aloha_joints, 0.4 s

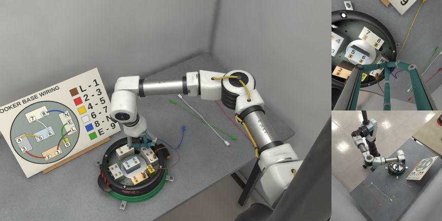R joints 95 22 -99 80 -96 95 -40, 574 -86 105, 4 -27 -96, 12 -96 27, 2, tips 0 -5 198, 6 3 199, -7 6 199. Torso joints 357. Base. Camera -43 218 1127, 54 -34 -77, -52 -85 1
[1.665, 0.390, -1.735, 1.397, -1.672, 1.651, -0.694, 0.01, 0.000, -0.005, 0.198, 0.006, 0.003, 0.199, -0.007, 0.006, 0.199, 0.357, 0.000, 0.000, 0.000]

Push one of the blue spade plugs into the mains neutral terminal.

[1.665, 0.391, -1.734, 1.400, -1.669, 1.651, -0.693, 0.00, 0.000, -0.003, 0.198, 0.001, 0.000, 0.197, -0.002, 0.001, 0.197, 0.357, 0.000, 0.000, 0.000]
